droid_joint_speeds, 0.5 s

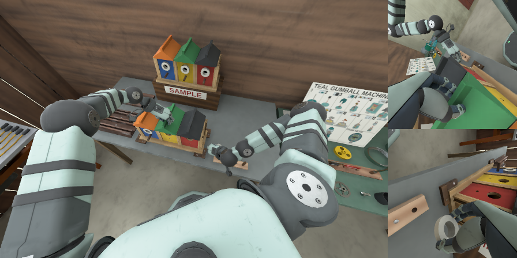R joints 82 60 40 137 -3 71 -139, 333 -250 846, 30 -60 -74, 61 72 -33, 44, tips 10 13 106, 18 70 106, 2 70 107, -9 32 70. L joints 108 -10 1 56 -60 -42 -74, 520 -30 978, 15 -12 -98, 58 81 -1, 18, tips 12 -24 104, 20 -55 106, 5 -54 105, -9 -34 56. Torso joints 797. Base. Camera 113 -27 1517, 50 -19 -85, -35 -94 0

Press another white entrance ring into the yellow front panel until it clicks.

[-0.35, -1.03, -0.02, -0.12, -0.63, 0.92, -0.27, 0.63, 0.000, 0.000, 0.000, 0.000, 0.000, 0.000, 0.000, 0.000, 0.000, 0.000, 0.000, 0.000, 0.00, 0.00, 0.00, 0.00, 0.00, 0.00, 0.00, 0.80, 0.000, -0.004, -0.001, 0.000, 0.001, -0.002, 0.000, 0.000, 0.000, 0.000, 0.000, 0.000, 0.001, 0.000, 0.000, 0.000]
